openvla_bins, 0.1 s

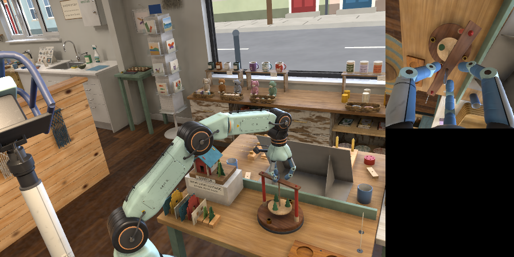R 356 195 1299, 12 91 39, 74 -35 57, 39, tips 0 -28 147, 24 14 146, -24 14 146. Base. Camera 987, -14 -90 -42

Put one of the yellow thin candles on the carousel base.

126 119 124 128 128 128 70 128 128 128 128 128 128 128 128 128 128 128 128
